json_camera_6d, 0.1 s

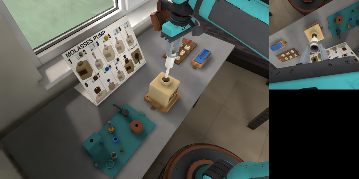R 144 -147 621, 0 61 79, -78 50 -38, 31. Camera 725, 0 -61 -79
{"arm": {"position": [0.144, -0.147, 0.621], "rotation": [0.629, 0.615, -0.476, -0.777, 0.500, -0.381], "gripper": 0.031}}

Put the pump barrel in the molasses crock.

{"arm": {"position": [0.144, -0.143, 0.626], "rotation": [0.629, 0.615, -0.475, -0.777, 0.500, -0.382], "gripper": 0.021}}
